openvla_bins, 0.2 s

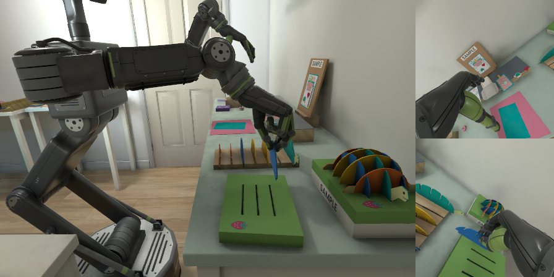R 145 13 531, 13 94 31, 98 -8 -17, 0, tips 15 42 124, 24 54 125, 6 54 125, -10 41 57, -21 41 52. L 118 -313 963, 6 94 33, -100 4 8, 96, tips 15 12 123, 21 -106 124, 4 -106 125, -13 -107 122, -28 -104 102. Camera 312, -7 -94 -33

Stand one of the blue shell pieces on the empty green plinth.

120 142 101 128 130 129 1 128 128 128 128 128 128 128 128 128 128 129 127 128 128 128 128 128 128 128 128 128 255 128 128 128 128 128 128 128 128 128 128 128 128 128 128 128
